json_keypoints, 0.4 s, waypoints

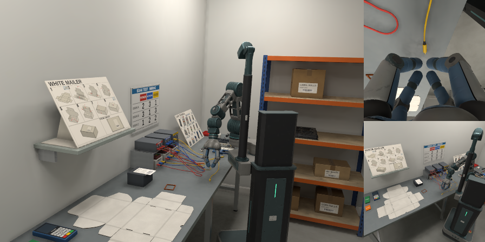R -68 364 101, -30 11 -95, -87 -43 23, 18, tips 0 -18 157, 19 0 157, 0 19 158, -18 0 158. Base. Camera -1812 789 731, 97 -13 -20, -13 -99 3
{"arm": {"points": [-32.0, 350.3, 214.6, -51.8, 371.8, 96.7, -85.1, 355.5, 105.5], "thumb": [0.0, -18.5, 157.5], "index": [18.8, 0.0, 157.3], "middle": [0.0, 18.6, 157.6], "ring": [-18.3, 0.0, 157.7]}, "base": [0.0, 0.0, 0.000]}

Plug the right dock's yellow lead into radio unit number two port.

{"arm": {"points": [-47.5, 356.3, 135.6, -40.7, 368.4, 14.8, -74.8, 350.7, 17.3], "thumb": [0.0, -19.4, 157.4], "middle": [0.0, 18.7, 157.6], "ring": [-18.6, 0.0, 157.8]}, "base": [-0.1, 0.0, 0.000]}
